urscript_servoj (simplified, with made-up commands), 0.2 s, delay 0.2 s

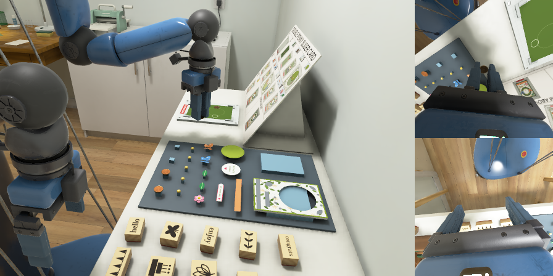R joints 0 -30 130 0 -105 0, 230 -216 869, -8 0 -100, 0 100 0, 94. L joints -4 -2 110 0 -109 -40, 416 190 883, -1 0 -100, 69 72 -1, 19. Torso joints 741. Base. Camera 461 -508 1226, -3 86 -52, 100 6 4
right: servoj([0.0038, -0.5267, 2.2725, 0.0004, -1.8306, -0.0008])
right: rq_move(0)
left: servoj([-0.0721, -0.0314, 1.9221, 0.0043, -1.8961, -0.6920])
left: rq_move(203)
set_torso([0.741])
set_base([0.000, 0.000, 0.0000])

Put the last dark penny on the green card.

left: servoj([0.0860, 0.0160, 1.9045, -0.0022, -1.9283, -0.5697])
left: rq_move(220)
set_base([0.000, 0.000, 0.0002])
